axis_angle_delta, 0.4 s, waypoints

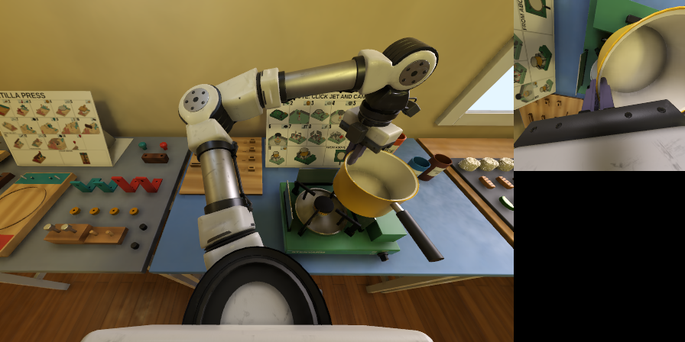R 568 -250 238, 0 -1 -100, -90 -44 1, 5. Base. Head 0 50. Camera 247 0 567, 64 0 -77, 0 -100 0

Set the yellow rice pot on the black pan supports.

position: 0.9 6.8 -3.6; rotation: -0.08 0.22 -0.97 6.4; gripper: 0.0
base: 0.1 0.0 0.0
